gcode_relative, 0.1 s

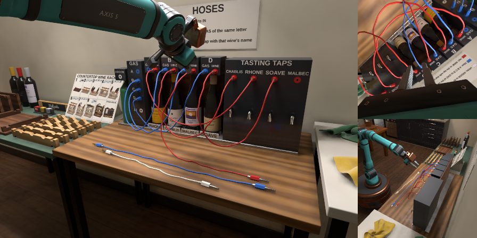R 831 -84 346, 81 12 -57, 19 87 45, 25. Camera 99 -403 427, 86 41 -32, 42 -91 -3

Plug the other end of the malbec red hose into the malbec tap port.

G91 G1 X-11.9 Y-15.6 Z-8.2 A-1.4 B0.6 C-3.8 S24.5
